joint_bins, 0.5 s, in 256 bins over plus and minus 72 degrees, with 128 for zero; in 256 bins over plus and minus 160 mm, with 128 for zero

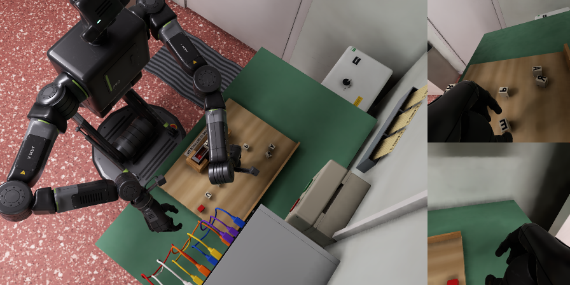R joints 113 66 -121 121 -138 54 -57, 517 -263 940, 31 43 -85, 81 -59 0, 19, tips 15 23 124, 15 71 126, 6 43 74, -10 40 66, -22 39 60. L joints 87 -13 -97 35 71 -115 170, 559 42 870, 21 12 -97, 50 -86 0, 19, tips 15 -23 125, 15 -71 126, 6 -43 74, -10 -40 66, -22 -39 60. Torso joints 264. Base. Camera 724 -405 2246, -19 31 -93, 80 60 3

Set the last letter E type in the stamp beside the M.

128 128 128 128 128 128 128 51 128 128 128 128 128 128 128 128 128 128 128 128 128 128 128 127 129 128 130 128 128 129 51 128 128 128 128 128 128 128 128 128 128 128 128 128 128 128 128 128 128 128
